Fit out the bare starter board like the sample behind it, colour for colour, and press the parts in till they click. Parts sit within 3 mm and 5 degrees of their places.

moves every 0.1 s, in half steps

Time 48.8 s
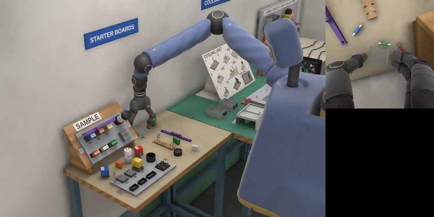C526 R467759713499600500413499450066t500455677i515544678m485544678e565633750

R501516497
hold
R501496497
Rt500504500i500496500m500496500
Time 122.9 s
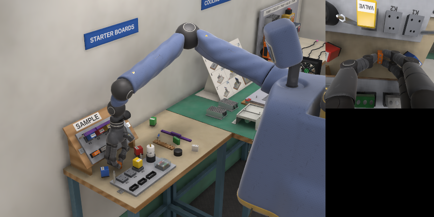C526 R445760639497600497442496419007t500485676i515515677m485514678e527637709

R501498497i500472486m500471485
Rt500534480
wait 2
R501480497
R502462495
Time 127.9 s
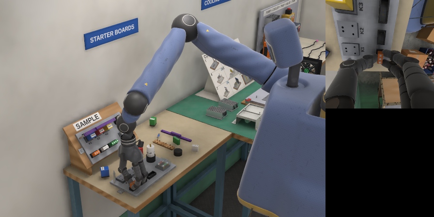C526 R465757597506600493579491439007t500485675i515515677m485514678e522620680

R502520499
R502526499
R502528499
R502528499
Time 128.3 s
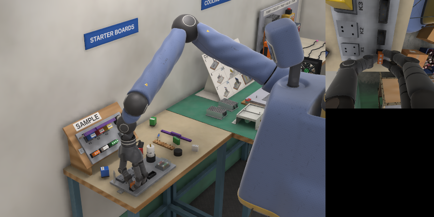C526 R465758597506600493579491439006t500486675i515516677m485515677e521620680

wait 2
R502516499
R502504499
R502496499
R502492499
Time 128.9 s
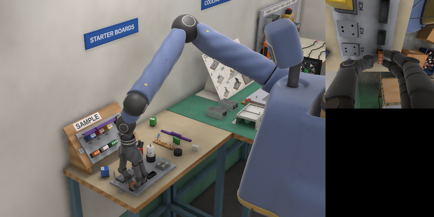C526 R465758597507600493579491439007t500486675i515516677m485515678e522620681

R502490499
hold
hold
R502494499t500518492i500485495m500485494
R502498499t500501500i500499500m500499500e501496497
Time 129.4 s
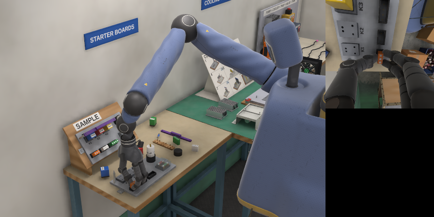C526 R465757597506600493579491439008t500485675i515516677m485515678e522620680

Rt500499500i500501500m500501500e501498497
Rt500498500i500503500m500502500
Rt500498499m500502499
hold
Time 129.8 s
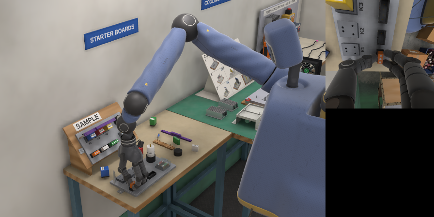C526 R465757597506600493579491439013t500482675i515519678m485518678e522619680

R502496499
R502480499
R502460499t500499500m500502500
R510442509501504502500t500498501
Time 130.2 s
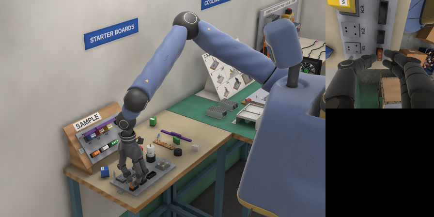C526 R465752597506600493579491439015t500481675i515519678m485519678e523617680

R525434522501512502500t500494501i500504500m500505500
R545442546502522499500e542466558
R564458569502532499500e549472581
R582474585502540499500e556484602
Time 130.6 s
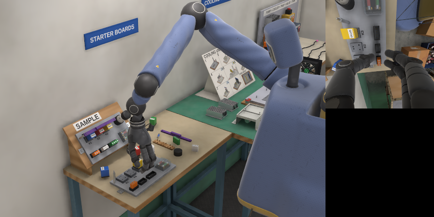C526 R475742608504600493566493426024t500476676i515523678m485523678e532610692

R590480594504544498500e563492612
R594488599504546498500t500499500e568498610
R593492597504548498500e574498608
R593494597504548498500e579500605
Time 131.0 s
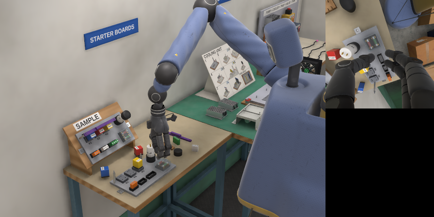C526 R494739629501600494538494408025t500475676i515523678m485523678e547608715

R593496597503546497500e584504601
R593500597503546497500e590506599
R593502597502548499500e596508594
R593504597502548499500e604510591
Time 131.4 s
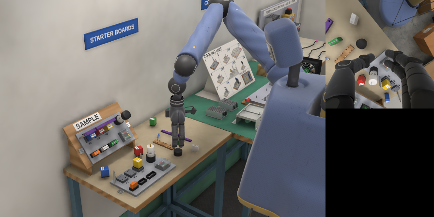C526 R513740650499600495505495400026t500475676i515523678m485523678e566609736

R591508596502546499500e606516586
R586514590501544497500e602522576
R577520578501538497500
R557534558502528499500
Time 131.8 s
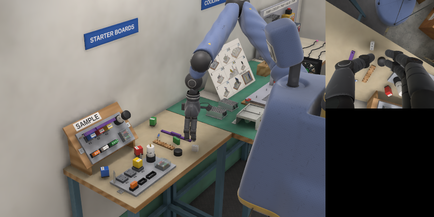C526 R530743668498600495476494403026t500475676i515523678m485523678e587612753

R535544537504520498500
R516546517
R505536502
R501520497500500500500
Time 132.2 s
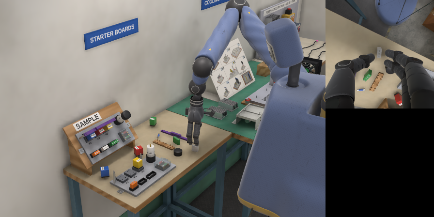C526 R533752672499600496469496405026t500475676i515523678m485523678e589619758

hold
hold
R501496497
hold
hold
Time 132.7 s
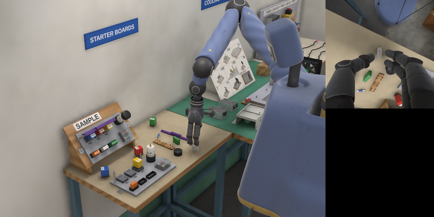C526 R533752672498600496469495405026t500475676i515523678m485523678e589620758

hold
R500498496
hold
hold
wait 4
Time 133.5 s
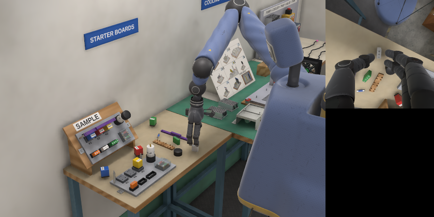C526 R533752672498600496469495405026t500475676i515523678m485523678e589620758

R499514498e494510500
R501530497502502499500e484520503
R501536497e483524507
R501530497
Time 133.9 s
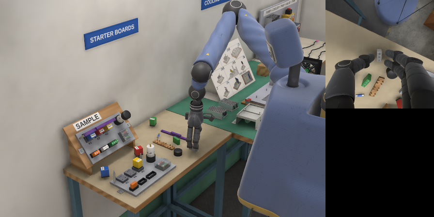C526 R533758672499600496468496405026t500475676i515523678m485523678e585623758

R501516497
hold
hold
Rt500503500i500496500m500497500
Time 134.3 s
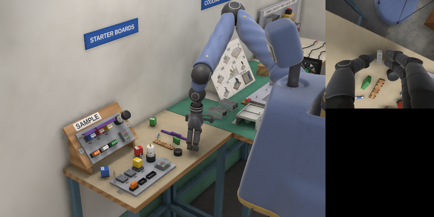C526 R533760672499600496468496405026t500475676i515523678m485523678e584624758

R499498498t500504500m500496500
Ri500496500
Rt500504500i500496500m500496500
Rt500504500i500496500m500496500
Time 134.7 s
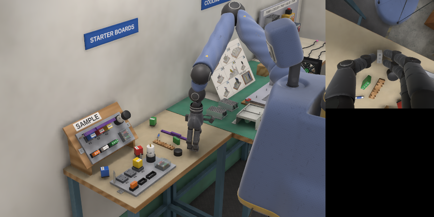C526 R533760672499600496469496405016t500480676i515518678m485519678e584624758

Rt500504500i500496500m500496500
Rt500504500i500496500m500496500
Rt500499500i500495500m500496500
Rt500505498i500496499m500496499
Rt500520491i500486494m500486494
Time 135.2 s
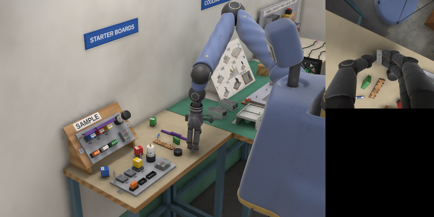C526 R533760672499600496469496405010t500482676i515514678m485515678e584624758

Rt500533482i500477488m500477489
Rt500535480i500474486m500474487
Ri500473486m500473486
hold
hold
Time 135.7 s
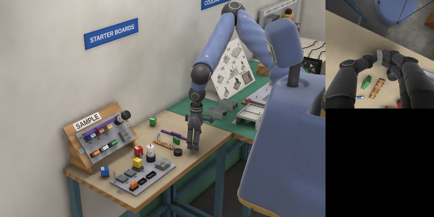C526 R533760672499600496469496405007t500485675i515513677m485515677e584624758

R500482496m500473487
R500462496
R493442490500496500500
R485434480500490500500e515458483
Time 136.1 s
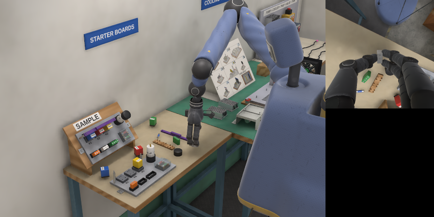C526 R532752671499600496470496405007t500485675i515513677m485515677e587620757

R465440458499480498500e483456466
R446452440499470498500e451464451
R428466422499462498500e424476439
R420474412500458500500e412482431
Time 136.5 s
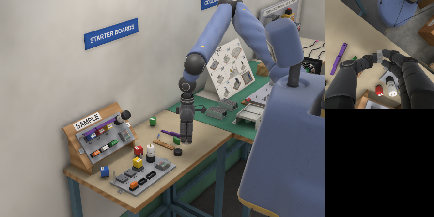C526 R520743658501600496493496400007t500485675i515513677m485515677e578611747

R417482407500454500500e407488424
R417486407498452501500e410490421
R417490407498454501500e414496419
R415492408498454501500e417498418
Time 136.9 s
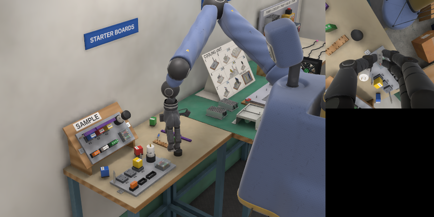C526 R503740639503600496526495404007t500485675i515513677m485515677e558608729

R415496408498454501500e422502413
R415498408498454501500e425502410
R417502407496454502500e431504408
R418504409496454502500e434506406
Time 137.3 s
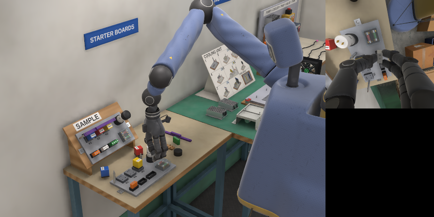C526 R485741620505600495556493418007t500485675i515513677m485515677e542608709

R426512418496458502500e442512414
R438520431498466501500
R458534453498476501500
R474544470499486503500
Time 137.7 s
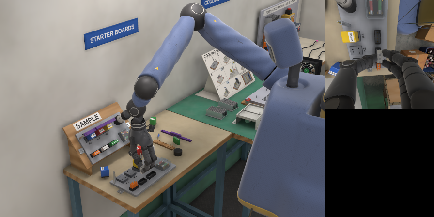C526 R474746608507600495573492433007t500485675i515513677m485515677e531611692

R488542488499494503500
R498532496
R502516499
hold
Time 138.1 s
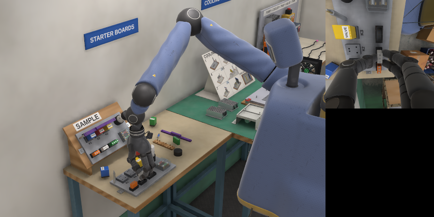C526 R473752607506600495574492434007t500485675i515513677m485515677e528616690

R502498499
hold
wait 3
R504498498
hold
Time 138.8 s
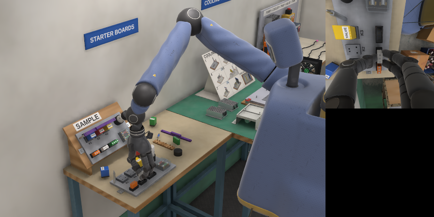C526 R473752607506600495574492433007t500485675i515513677m485515677e528616691

hold
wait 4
R499504498498500501500
R499510498496500502500
R500512500
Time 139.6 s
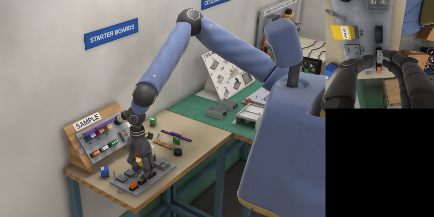C526 R473754607506600494574492434007t500485675i515513677m485515677e528617692

R500508500
R501506497
R501506497
R501504497
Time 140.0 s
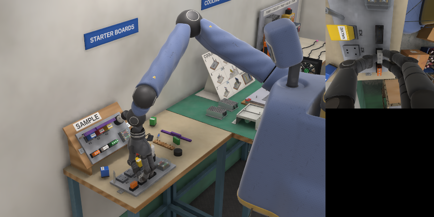C526 R473756607505600493574492434007t500485675i515513677m485515677e527618693

hold
hold
R501504497e498502496
R501510497
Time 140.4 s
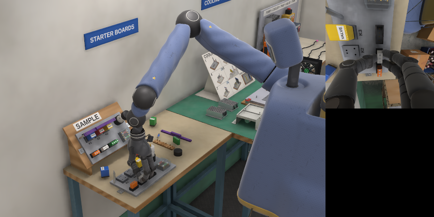C526 R473757607505600493574492434007t500485675i515513677m485515677e527619692

R501514497t500533482i500473486m500472486
R500512500
R502518499
R502524499
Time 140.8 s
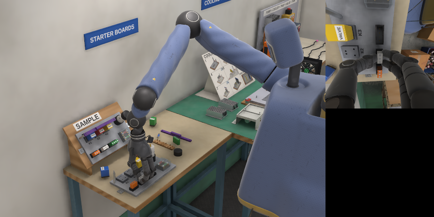C526 R473757607505600493574492434006t500485675i515513677m485515677e526619692

R501528497t500533481i500473487m500473487
R501532497
R501532497
hold
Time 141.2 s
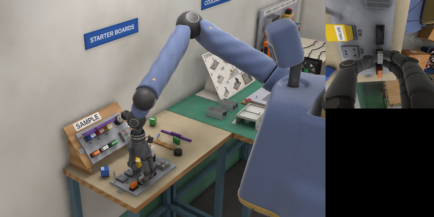C526 R473758607505600493574492433006t500486674i515514677m485515677e526620692

hold
R501518497
R502506499
R502498499
R502494499
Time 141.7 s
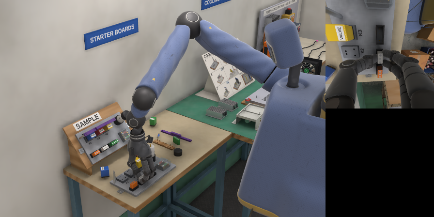C526 R473757607506600493574491434007t500486674i515514677m485515677e526620692

R501492497
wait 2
R502496499t500518492i500486494m500486494
R502498499t500501500i500499500m500499500
Rt500499500i500501500m500501500
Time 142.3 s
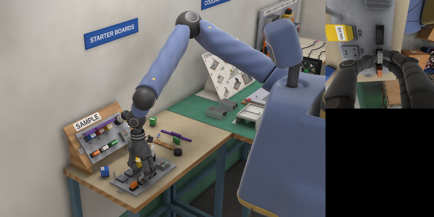C526 R473757607505600493574492434008t500484675i515515678m485516677e526620693

Rt500498500i500503500m500503500
hold
Rt500499499
R501498497
R501482497e506486498
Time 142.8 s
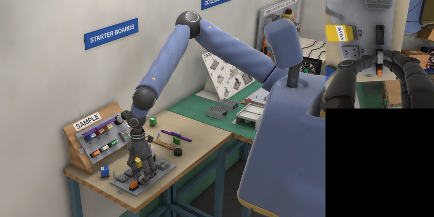C526 R473757607505600493574492434014t500482675i515517678m485519678e527619693

R502462499
R507438506501496502500i500502500
R512428519501490502500t500496501i500505500m500504500
R523432544501478502500t500495501i500505500
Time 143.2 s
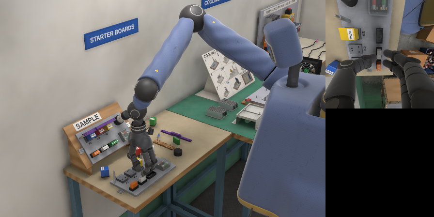C526 R474746609504600494576493436016t500481675i515519678m485519677e532612694

R534446570501466502500t500495502e560448544
R547460595501456502500t500496501i500502500e572446557
R555470609501448502500m500501501e578450562
R557480615503444501500e579458564
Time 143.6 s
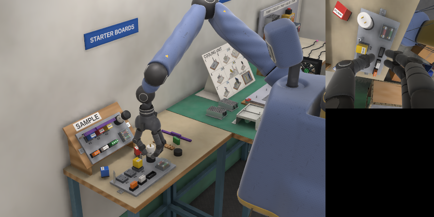C526 R482738627504600495592495461025t500476676i515523678m485523678e546600705

R557486615503444501500e578464561
R557490615503444501500e579468558
R557492615503444501500e580470555
R557496615502442499500e578476552
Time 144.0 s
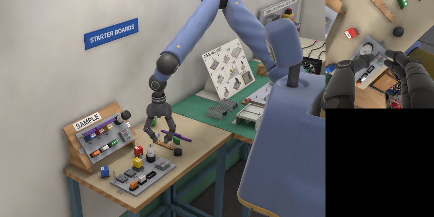C526 R494735652503600498600497501025t500475676i515523678m485523678e564593718

R557498615504442498500e577480550
R555504616504444500500e575486549
R554510612504446500500e570498553
R548522599504452498500e556530570
